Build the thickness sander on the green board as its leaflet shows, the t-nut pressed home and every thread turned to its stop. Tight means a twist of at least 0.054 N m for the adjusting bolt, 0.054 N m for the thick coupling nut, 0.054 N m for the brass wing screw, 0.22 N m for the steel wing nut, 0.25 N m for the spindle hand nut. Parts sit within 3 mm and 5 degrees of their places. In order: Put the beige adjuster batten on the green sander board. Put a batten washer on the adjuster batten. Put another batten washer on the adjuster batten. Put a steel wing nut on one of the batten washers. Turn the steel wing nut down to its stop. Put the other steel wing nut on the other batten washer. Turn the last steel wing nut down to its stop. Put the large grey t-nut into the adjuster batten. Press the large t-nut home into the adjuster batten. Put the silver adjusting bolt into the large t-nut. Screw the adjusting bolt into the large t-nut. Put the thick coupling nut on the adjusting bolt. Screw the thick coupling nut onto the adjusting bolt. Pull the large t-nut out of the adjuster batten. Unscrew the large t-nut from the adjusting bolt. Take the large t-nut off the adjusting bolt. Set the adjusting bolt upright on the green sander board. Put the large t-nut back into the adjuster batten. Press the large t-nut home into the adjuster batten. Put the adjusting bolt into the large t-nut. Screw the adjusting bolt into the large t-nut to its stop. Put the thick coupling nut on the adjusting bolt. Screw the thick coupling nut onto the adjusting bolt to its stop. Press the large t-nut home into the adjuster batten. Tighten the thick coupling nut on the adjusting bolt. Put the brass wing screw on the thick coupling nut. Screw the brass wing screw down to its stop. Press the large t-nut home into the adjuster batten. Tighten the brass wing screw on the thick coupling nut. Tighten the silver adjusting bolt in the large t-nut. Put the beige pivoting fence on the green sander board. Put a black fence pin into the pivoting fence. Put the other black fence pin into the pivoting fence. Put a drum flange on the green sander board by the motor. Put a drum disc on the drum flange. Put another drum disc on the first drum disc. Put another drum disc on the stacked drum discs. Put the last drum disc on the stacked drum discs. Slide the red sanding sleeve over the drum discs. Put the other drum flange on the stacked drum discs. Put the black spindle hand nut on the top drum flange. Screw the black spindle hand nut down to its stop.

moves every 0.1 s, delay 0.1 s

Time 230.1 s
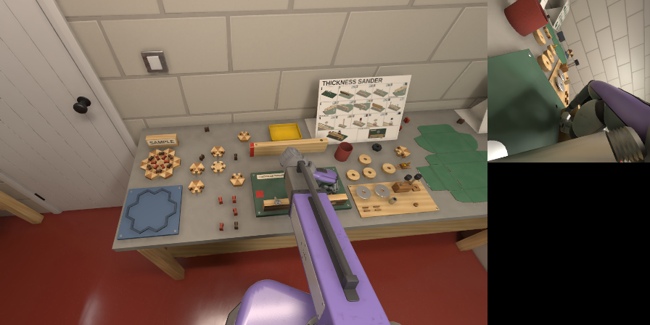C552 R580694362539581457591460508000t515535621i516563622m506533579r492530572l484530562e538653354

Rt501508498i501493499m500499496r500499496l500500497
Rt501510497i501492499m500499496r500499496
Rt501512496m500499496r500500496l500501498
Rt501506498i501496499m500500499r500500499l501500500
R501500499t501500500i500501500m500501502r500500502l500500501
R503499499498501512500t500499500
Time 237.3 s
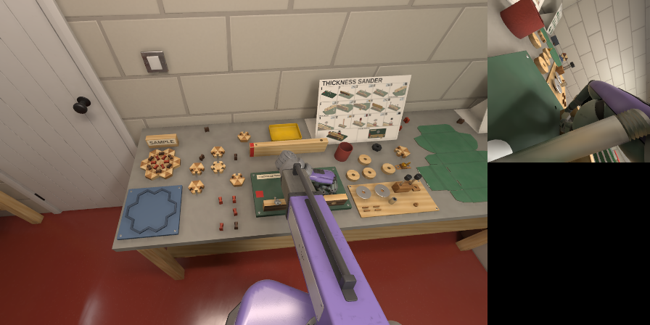C552 R580694362542580458590457508000t515535621i516562622m507532576r492529569l483530559e535656354

Rt502509497i501489497
Rt501506498i501493498r500500498
Rt500502499i500497499m500500501r500500501l500500501
R501499500499500504500t500499500i501500500
R504499500496501521500i501500500
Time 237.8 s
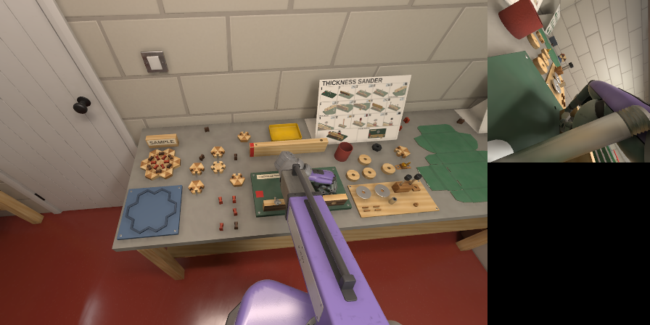C552 R580694362543580458589456508000t515535621i516563622m507532572r492528566l483531557e535657354

R507498500493501539500t500499500i500500501l500499501
R509498500490501550500t500498500
R509499501489500553500t500496500i499501500
R509500502490500553500t500493500i499505500m500501503r500500503l500500502
R508501501493499550500m500502506l500501508
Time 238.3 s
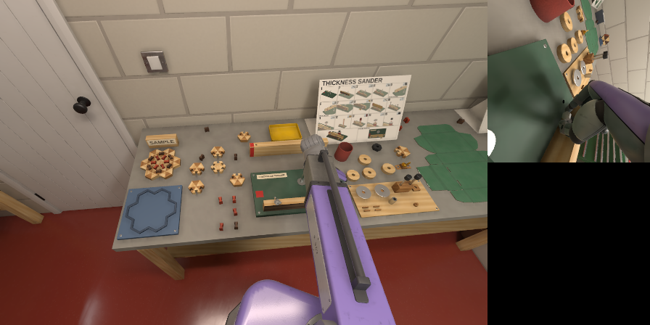C552 R581695362489584447598518508002t515531621i516565623m507532573r492528567l483530558e556641359

R506500500496499533500t500497500i500503500r500500503
R503499500499500514500m499500506r499502506l500501505
Rt500500501m499501506r499502505
Rr499502505l500501502
Rm500501503l500501502
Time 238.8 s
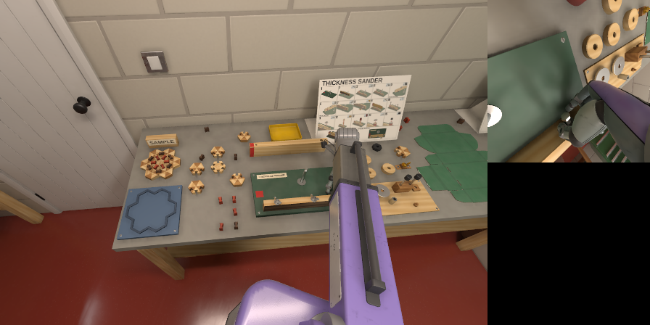C552 R581694362453566441578562507010t515526622i515569623m506533582r491530574l482531566e578638363

R501500499499500504500t500503500i499499500m500502503r500501502l500501505
R502501499499500511500t500506500i500495500l500501504
R502501499499500513500i500497500
Rt500505500i500496500
Ri500496500
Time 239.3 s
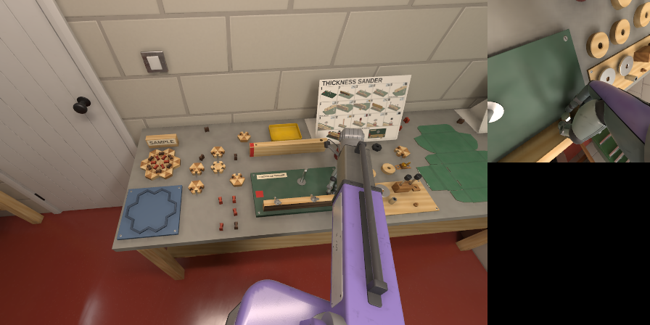C552 R581695362446560441571570506005t515531622i515566623m506536586r491531578l482532570e583639364

Rt500504499
R499498499501500491500t501508497i501493499m500499497r500499496l501500498
R497497498502500475500t502512495i502488497m500498496l501499496
R495496498504500461500t502513495i502488497m500498496r500499496l502499496
R494496498507501456500t502513496i502487497m500498496r500499496l502499496
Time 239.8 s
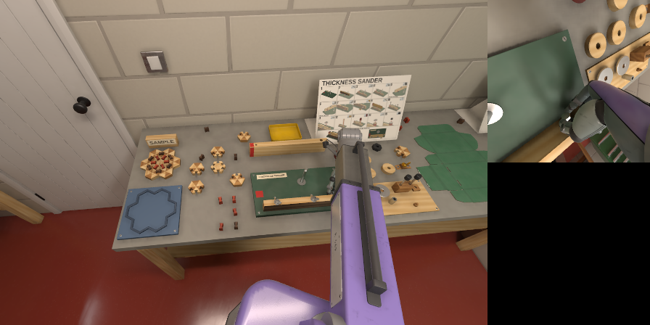C552 R581694362454566441579561506000t515534621i516562622m506535584r491531576l482532568e577638363

R494497498509501455500m500498496r500499496l501500496
R493498498510500454500m500499496r500499496l501499496
R493500498510499454500t501511496i501490497m501499496r500499496l501499496
R493501498509499455500t501508497i501494498m501499496r500499496l501500496
R494501498507499464500t501506498i501496499m500499496r500499496l500500498
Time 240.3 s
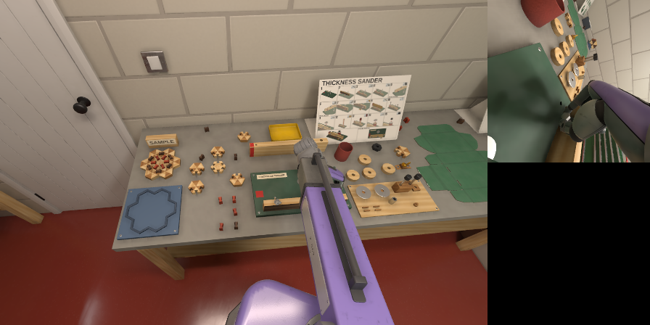C552 R580694362515587453599488509000t515534622i516561622m507533578r492529571l484530561e545646356

R497501499504499481500t501505499i501497500m500500498l500501500
Rt501503499i500497499m500501500r500501499l500501503
Rt501504499m500501503r500501501l500501504
Rm500501503l500500504
Rt501504499l500500502
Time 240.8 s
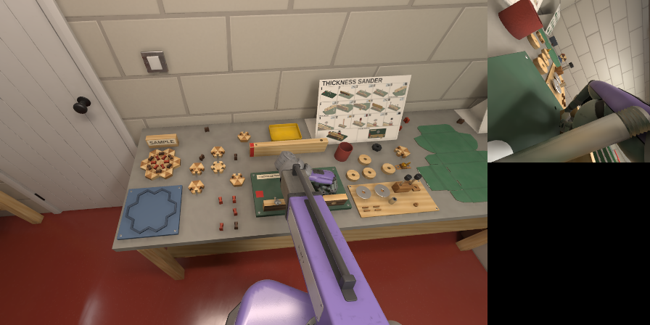C552 R580694362543580458590456508000t515534622i516563622m507533576r492529570l483531561e535657353

Rt500501500i500499500m500500499l500500499
R501499499499500504500t500499500i501500500m500499498l500500498
R504499500496501520500i500501500
R507498500492501539500t500499500m500500499
R509498500490501550500t500498500i500501500
R509499501489500553500t500496500i500502500
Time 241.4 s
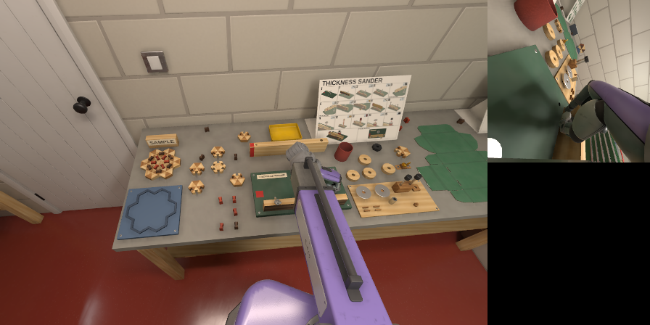C552 R581695362513587452599491509001t515533622i516565623m507533576r492530570l483531560e543648355

R509500502490500553500t500493500i499505501m500501503r500500502l500500502
R508501501492499550500i499504500m500502507r500501503l499501504
R506500500496499533500t500497500m500501503r499502504l500501507
R503499500499500514500m499501503r499501506l500501508
Rm499501503r500501503
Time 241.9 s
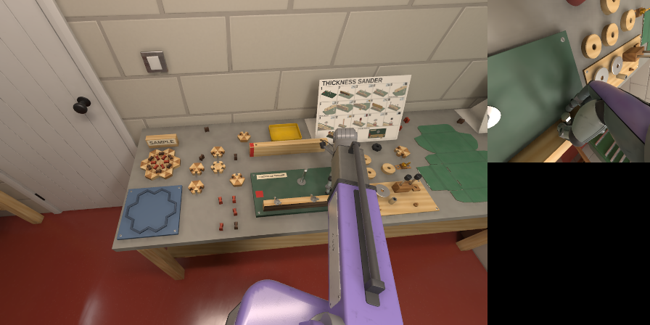C552 R581694362454566441579561507010t515526622i515569623m507534580r491531573l482532565e576638363

Rr500500502
Rm500501503r500500501l500501502
Ri500499500m500501503l500501502
hold
R501500498500500504500t500504500m500501502
R502501498499500512500t500505500i500497500
R502501498499500514500t500505500
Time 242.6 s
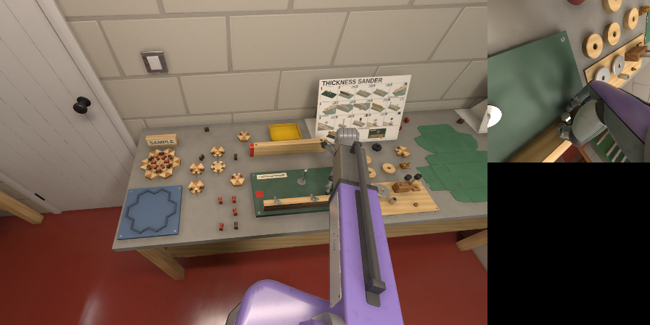C552 R581694362452565441578563507010t515527622i515568623m506536586r491531578l482532570e578638363

Rt500504500i500497500
Rt500503500i500496499
Rt500501500i500498500
R499498499501500490500t501505498i501494499m500499499r500499498l501500499
R497497499502500474500t501510496i501490498m500498496r500499496l501499496
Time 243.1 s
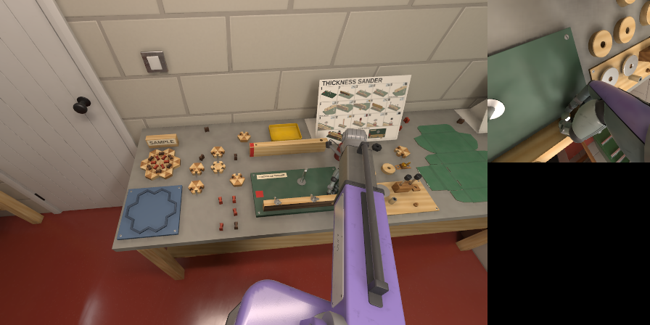C552 R581695362445558441569572506003t515532622i515564622m506536586r491531578l482532570e584640363

R495496499504500461500t502513495i502488497
R494496498507501456500m500498496r500499496l501499496
R494497498509501455500i502488497m500498496r500499496l502500496
R493498498510500455500m500499496r500499496
R493500498510499455500m500499496r500499496l501500496
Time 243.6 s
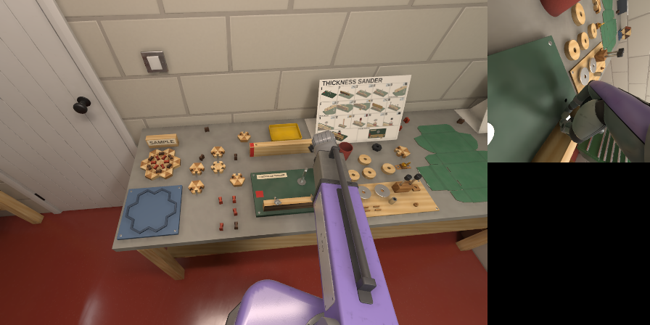C552 R581694362488584447598519508000t515535621i516562622m506534581r491530574l483531564e557640358

R493501498509499455500m501499496r500499496l500499496
R495501499507499464500m501499496r500499496l500499496
R497501500504499480500t502511497m500499496r500499496l500500497
Ri502487497m500499496r500500496
hold
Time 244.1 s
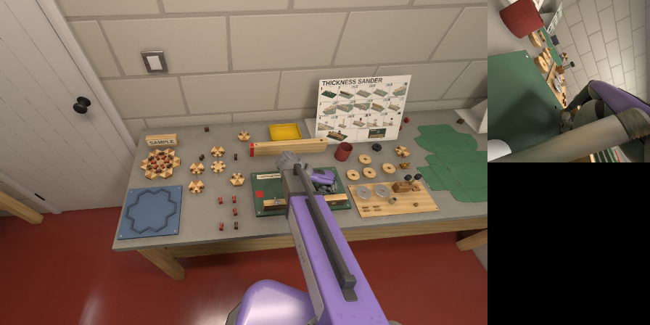C552 R580695362542580458590457508000t515535621i516562622m507532575r492528568l483531558e535656353

Rm500500497r500500497
Rt502507498i501492498
Rt501503499i500497499m500500501r500500499
R501499500499500504500t500500499i500501500r500500501
R504499500496501521500t500499500
R507498500492501539500i500500501
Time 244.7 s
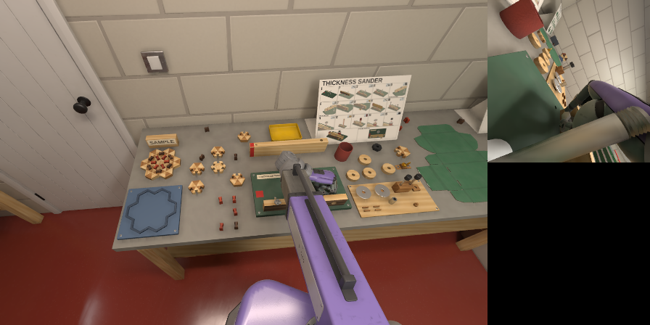C552 R580695362540581458591460508000t514534621i516564622m507532573r492528566l483531557e535656353

R509498500490501550500t500499500
R509499501489500553500t500497500i500502500
R509500501490499553500t500493500i499505500m500501503r500500503l500500504
R508500501492499550500t500493500r500502505l499500505
R506500500496499533500t500496500i499502500m499503509r500501505l499501509
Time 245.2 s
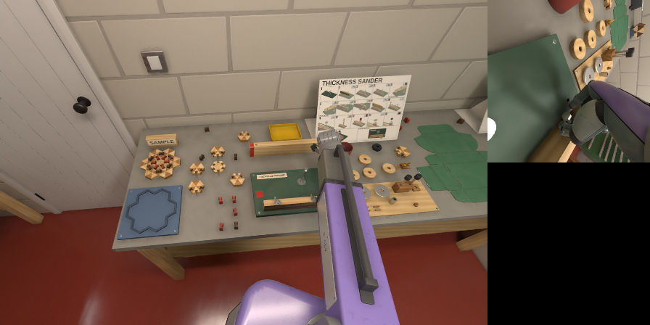C552 R581695362468576443589544508006t514529622i515568623m507532575r492528569l483531559e564639360

R503499500499500514500l499501506
Rm500501504r499502506l500501505
Rm500501503
Rm500501503r500501503l500501502
R501500499499500504500t501503501i501497500m500502505r500500502l500501504
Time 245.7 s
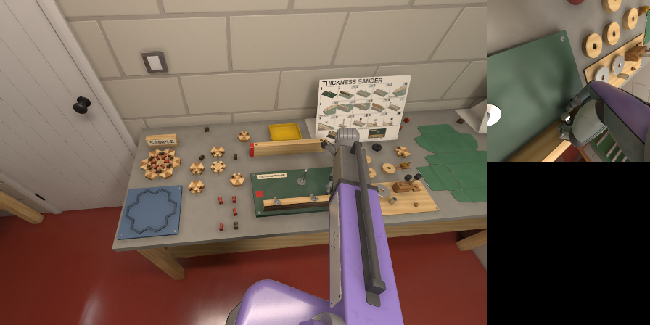C552 R581694362453566441579561507010t514526621i515569623m507535583r491531577l482532567e578638362

R502501499499500512500t501504501i501496500r500500501
R502501499499500514500t500504500i500496499
R502500499t500505500i500496500l500500501
Rt500503499m500500499r500500499
Rt501507498i501493499m500499497r500499496l501499498
